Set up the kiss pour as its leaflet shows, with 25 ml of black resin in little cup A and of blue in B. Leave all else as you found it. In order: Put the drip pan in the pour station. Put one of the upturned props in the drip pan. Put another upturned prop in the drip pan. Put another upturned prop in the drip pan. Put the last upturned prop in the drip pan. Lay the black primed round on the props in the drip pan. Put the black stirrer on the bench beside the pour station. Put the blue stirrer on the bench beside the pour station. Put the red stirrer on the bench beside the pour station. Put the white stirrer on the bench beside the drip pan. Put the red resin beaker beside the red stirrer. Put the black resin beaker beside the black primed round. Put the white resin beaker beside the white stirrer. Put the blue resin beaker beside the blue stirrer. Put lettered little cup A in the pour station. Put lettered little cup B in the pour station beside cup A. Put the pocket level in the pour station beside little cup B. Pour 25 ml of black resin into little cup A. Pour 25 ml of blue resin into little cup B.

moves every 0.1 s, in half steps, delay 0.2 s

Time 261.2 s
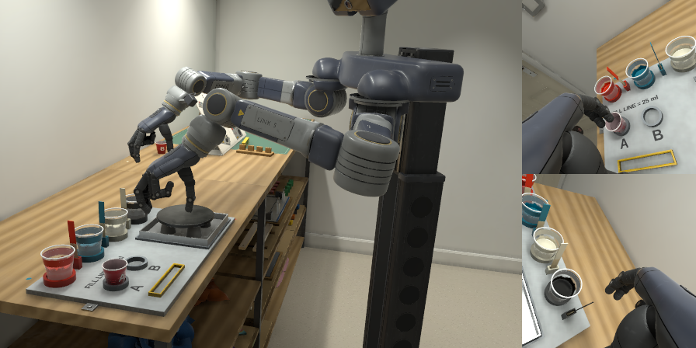C517 R432591590500600500408500461077t515501624i524592626m506592625r490541566l479540560e495547663 L458591491500600499600500505068t515495624i524412625m507412625r490460566l478461560e548553442

B498490490
B495478479
B491462466
B487451457
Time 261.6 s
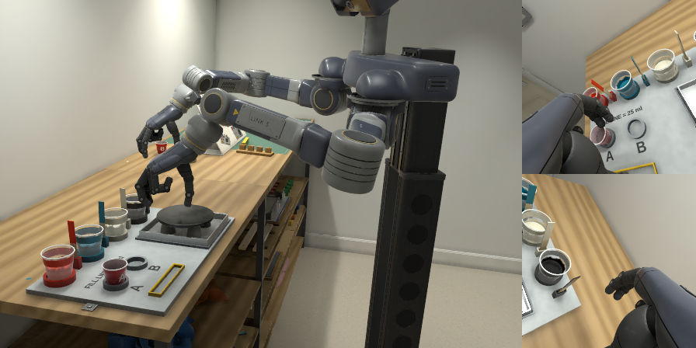C517 R434592602500600502406501466077t515501624i524592626m506592625r490541566l479540560e504548679 L455593502501600501600499499068t515495624i524412625m507412625r490460566l478461560e542553455

B486447453
B487450455
B489459464
B493473476
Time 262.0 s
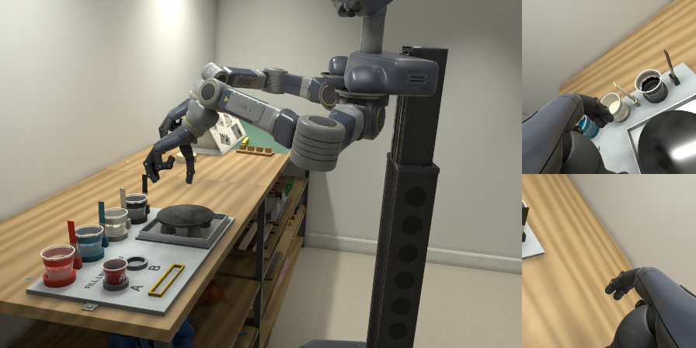C517 R445592650500600500402500480077t515501624i524592626m506592625r490541566l479540560e524548711 L452591548500600499599500485068t515495624i524412625m507412625r490460566l478461560e530553484

B497489488
B500492491
B500481483
B499465470
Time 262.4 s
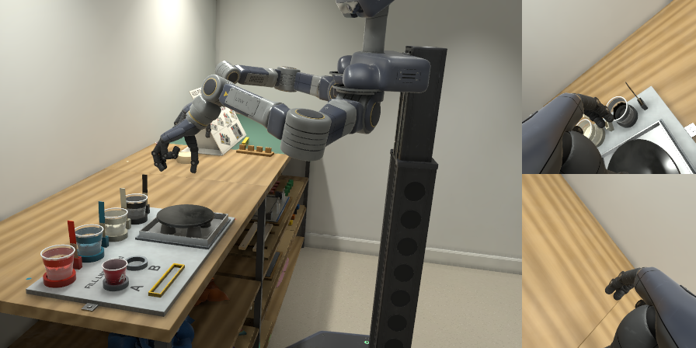C517 R450591662500600500401500484077t515501624i524592626m506592625r490541566l479540560e531547721 L452591560500600499598500481068t515495624i524412625m507412625r490460566l478461560e528553494

B498453459
B497446454
B497447455
B498454461
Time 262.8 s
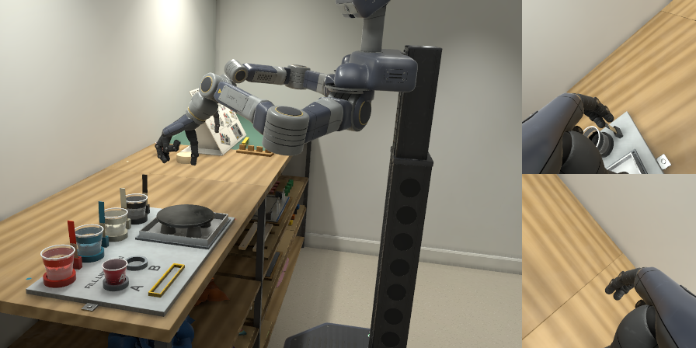C517 R460592698500600500400500496077t515501624i524592626m506592625r490541566l479540560e550548747 L450592596500600500595500469068t515495624i524412625m507412625r490460566l478461560e517553522

B499467471
B499483484
B500492492
B503487487
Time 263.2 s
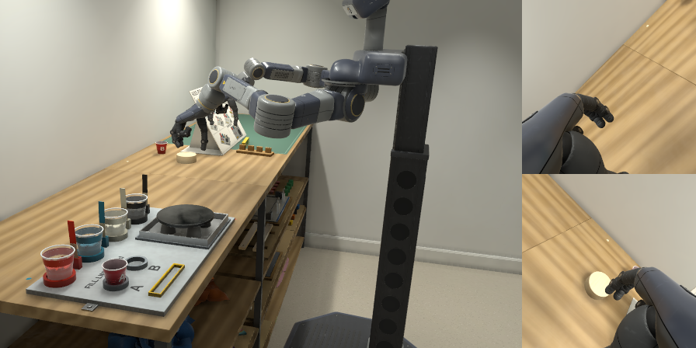C517 R472592725500600500400500505077t515501624i524592626m506592625r490541566l479540560e563547764 L453591624500600499592500461068t515495624i524412625m507412625r490460566l478461560e513553542

B506472475
B508457462
B509448455
B509446453
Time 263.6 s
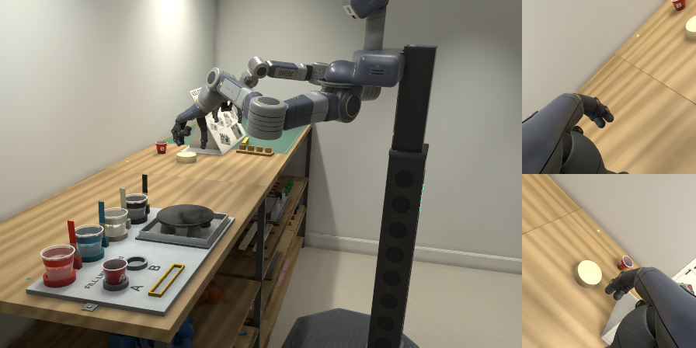C517 R477591736501600502401500510077t515501624i524592626m506592625r490541566l479540560e570547772 L452592637500600501590500456068t515495624i524412625m507412625r490460566l478461560e510553553

B508451458
B507462466
B504477478
B502490490
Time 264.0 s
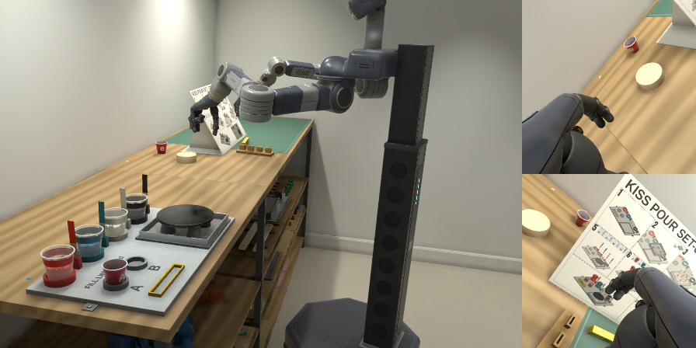C517 R499592782500600500403500525077t515501624i524592626m506592625r490541566l479540560e597547802 L460591687500600499582500443068t515495624i524412625m507412625r490460566l478461560e502553595

B504491491
B510479480
B516464466
B520453457
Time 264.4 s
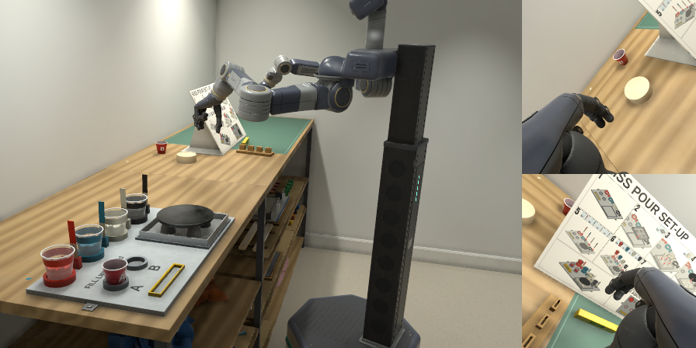C517 R503591788501600502404500529077t515501624i524592626m506592625r490541566l479540560e604547808 L460592695500600501580500440068t515495624i524412625m507412625r490460566l478461560e500553606

B521449454
B519452457
B516461464
B511474476
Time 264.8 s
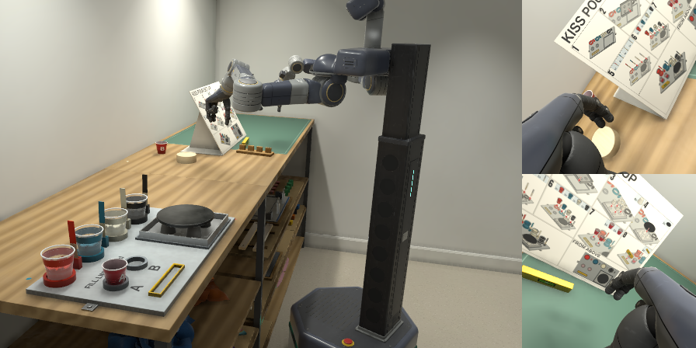C517 R525593829500600499409501542077t515501624i524592626m506592625r490541566l479540560e626548830 L470592742500600499571499429068t515495624i524412625m507412625r490460566l478461560e496553644

B505489489
hold
hold
hold
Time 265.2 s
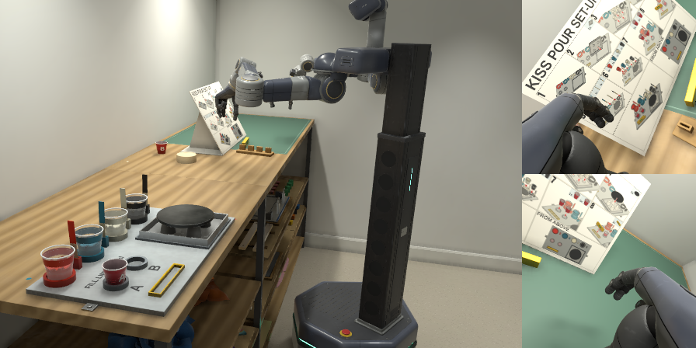C517 R533591838500600500411500546077t515501624i524592626m506592625r490541566l479540560e634547837 L474591754500600499568500426068t515495624i524412625m507412625r490460566l478461560e496553656

hold
hold
hold
hold
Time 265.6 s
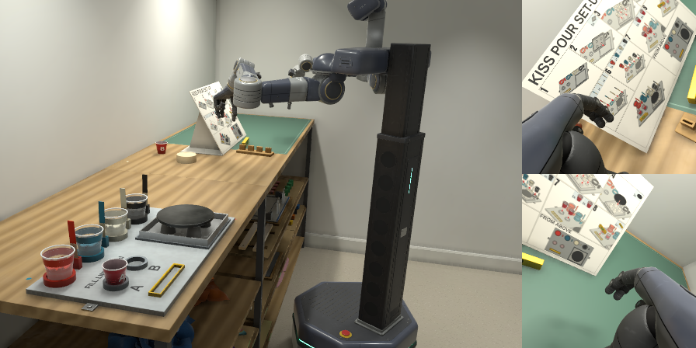C517 R532592837500600500411500546077t515501624i524592626m506592625r490541566l479540560e634547836 L473592753500600500568500427068t515495624i524412625m507412625r490460566l478461560e496553656

hold
hold
R484498484500498500500t500504500i500497500m500497500 L484486485507488496500
R465500467500494500500t500513500i500489500m500488500 L462474472513476495500
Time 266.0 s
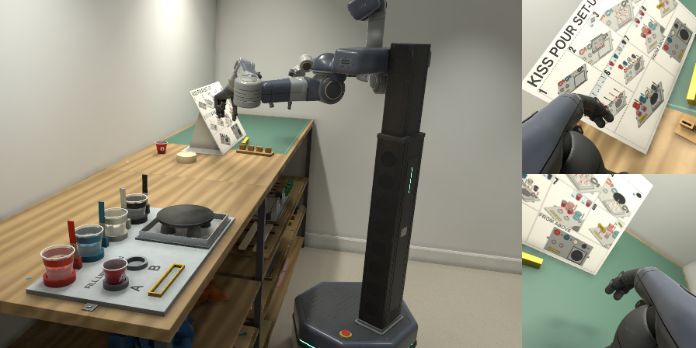C517 R532592837500600500411500546077t515501624i524592626m506592625r490541566l479540560e634548837 L473592753500600500568500426068t515495624i524412625m507412625r490460566l478461560e496553656

R447500451500488500500t500513500i500489500m500488500 L440478467517470494500
R436498442500484500500t500512500i500489500m500488500e434498490 L427488471518468491500e508514484
R431498437500482500500t500502500i500499500m500499500e428496485 L418498475520468491500e506514490
R431498439500480502500t500505500i500498500m500497500r500500498l500500499e427502481 L414504478519468493500
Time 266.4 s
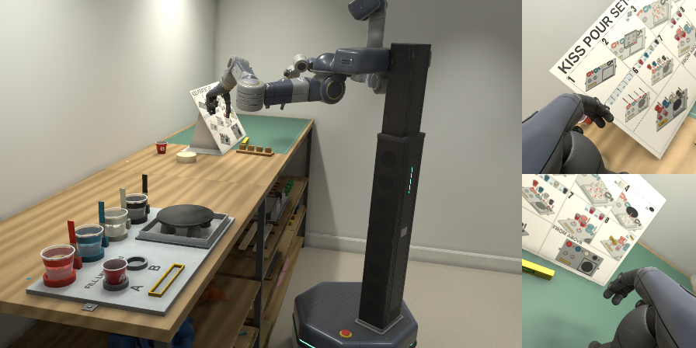C517 R521592828501600500408501538053t515513624i524581626m506580625r490541566l479540560e622548835 L461588748504599512582503442068t515495624i524412625m507412625r490460566l478461560e498555651

R431498439500478502500t500503500i500495500m500497500r500499500l500499500e428504477 L411512483519468493500
R433498438500480502500i500495500e425504471 L406518488519468493500
R433498438500482500500t499500500i500499500m500499500r500500501e430504468 L403526493517470494500
R434498442498484500500t500505499i500498499m500497499r500500499l500500499e431502464 L402534496517470494500
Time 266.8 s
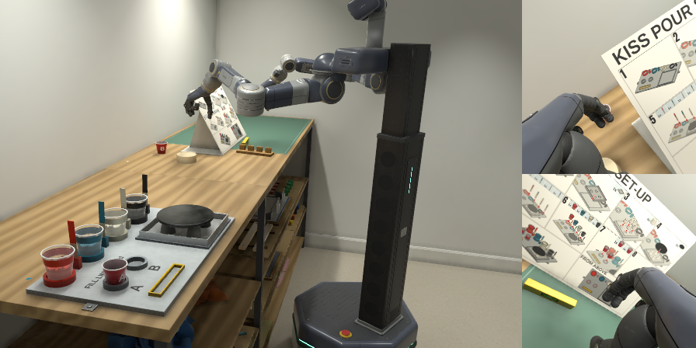C517 R505592814500600501403500524044t515517624i524577626m506576625r490540566l479539559e606548830 L441590745506596528593505464068t515495624i524412625m507412625r490460566l478461560e498560652

R445500452499488502500t500501500i500499500m500499500r499500500l500501500 L405544501517470494500
R460498463500492502500t500503500i500497500m500498500r500500499 L409550508515474494500
R481496480t500499500i500500501m500501500r500500501l500500501 L415556515513478495500
R499498494t500499500 L422562519512480497500
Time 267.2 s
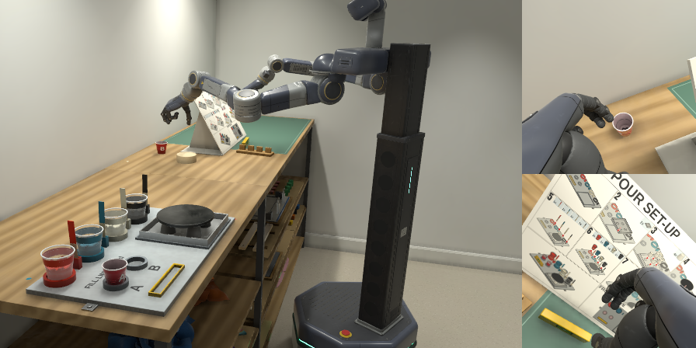C517 R493592804500600500401500515041t515519624i524575625m506575625r490540566l479539559e596548825 L421598745504592539599502484068t515495624i524412625m507412625r490460566l478461560e496564659

Ri500501500m500501500 L439560521508484498500
L460550520504488501500
L480528511502494501500
hold
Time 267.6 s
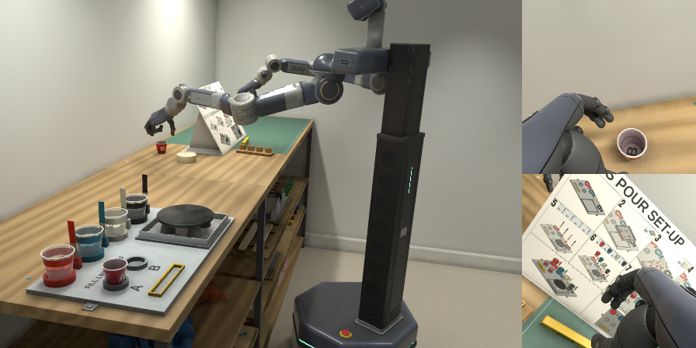C517 R492592803500600500401500514042t515519624i524576626m506576625r490540567l478539560e593548823 L404613750502589546600499498068t515495624i524412625m507412625r490460566l478461560e493570676

hold
hold
L505498503
hold
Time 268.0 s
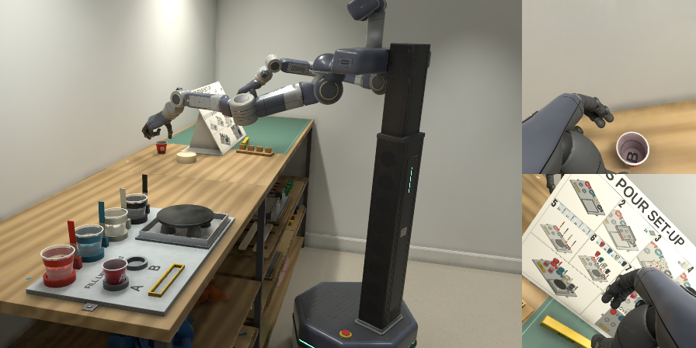C517 R492591803500600500401500514042t515519624i524576626m506576625r490540567l478539560e593548823 L403614750501588547600500498068t515495624i524412625m507412625r490460566l478461560e493571677

R502500501
R503500503
hold
hold
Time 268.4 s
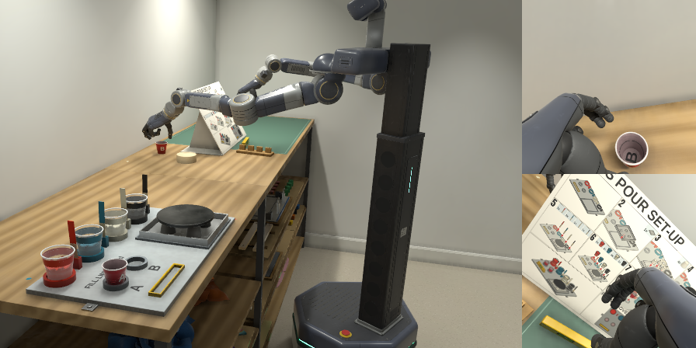C517 R492592803500600500401500514042t515519624i524576626m506576625r490540567l478539560e593548823 L403614750501588547600500498068t515495624i524412625m507412625r490460566l478461560e493571678

R504498501
hold
L503502503t500495500i500506500m500505500
L503516512
L503528520t500495500i500506500m500505500e499504529
L501532522t500495500i500506500m500505500e500504533
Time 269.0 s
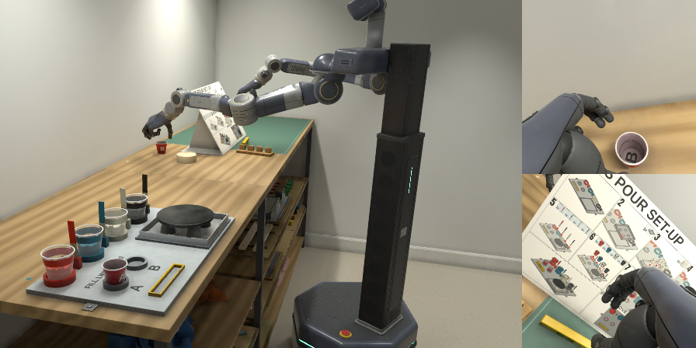C517 R492592803500600500401500514042t515519624i524576626m506576625r490540567l478539560e593548823 L403614750501588547600500498066t515494624i524413625m507412625r490460566l478461560e493571678

L503528520t500495500i500505500m500505500
L504528517i500505500m500505500
L505522513t500496500i500505500m500505500
L506512507t500496500i500504500m500505500
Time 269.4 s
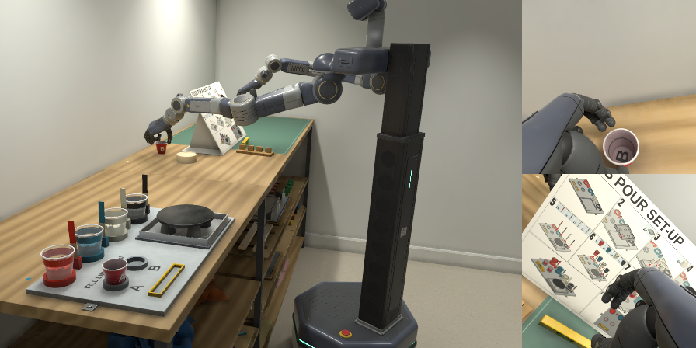C517 R492592803500600500401500514042t515519624i524576626m506576625r490540567l478539560e593548823 L403622755501588547600500498051t515487624i524422625m506420625r490460566l478461560e493573684

Lt500496500i500505500m500505500
Lt500496500i500504500m500505500
Lt500496500i500504500m500505500
Lt500501500i500499500m500505500
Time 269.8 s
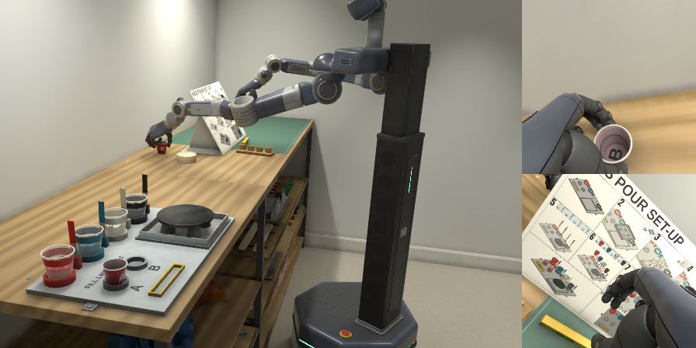C517 R492592803500600500401500514042t515519624i524576626m506576625r490540567l478539560e593548823 L403625757501588547600500498042t515483624i524427625m506426625r490460566l478461560e493574686

Lt500499500i499500500m499500500
Lt500494499i499502499m500501499l501500499
Lt501488498i499505499m500502499r500500497l501500497
Lm500504498
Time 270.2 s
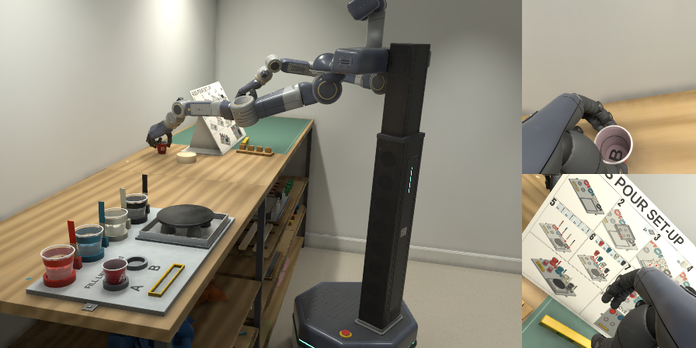C517 R492592803500600500401500514042t515519624i524576626m506576625r490540567l478539560e593548823 L403625757501588547600500498041t515484625i524427625m506429625r490460566l478461560e493574685

Li500505500m500505499r500500497
L504496501i500506500r500500497l501499497
L507494502t500491499i500506499
Lt500490499r500500497
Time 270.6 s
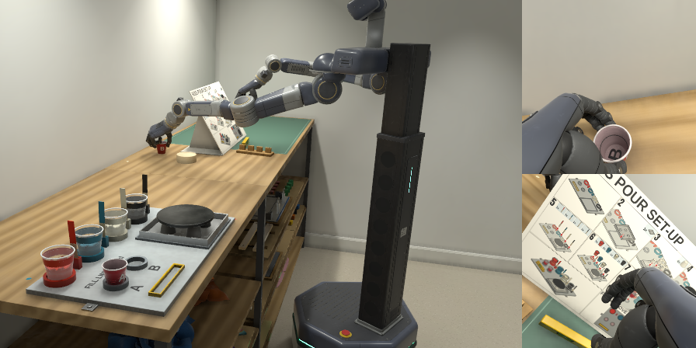C517 R492592803500600500401500514042t515519624i524576626m506576625r490540567l478539560e593548823 L403625757501588547600500498037t515481624i523428625m506429625r490460563l479461557e493574685

Lr500500497l500500498
Ll500500498
Lt501489498r500499497l500500498
R504510499 L505488497i499505499l500499498
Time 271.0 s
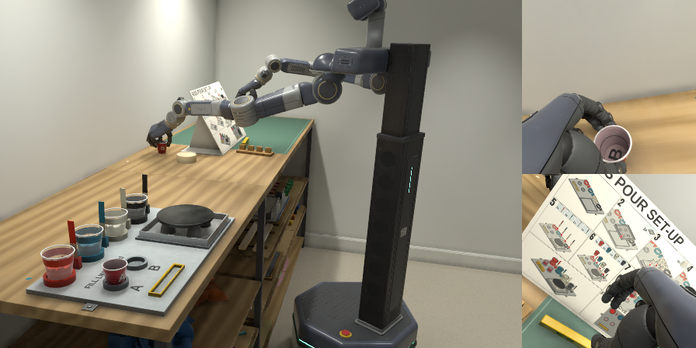C517 R492592803500600500401500514042t515519624i524576626m506576625r490540567l478539560e593548823 L404624757501588547600500498036t515481624i524429625m506429625r490460560l479460554e493574685

R504534499500498500500 L506468492
R504562499 L509448485500502500500
R504582499e502538500 L517430477500506500500m500505498r500499499l500499499
R503586497 L526418471500510500500
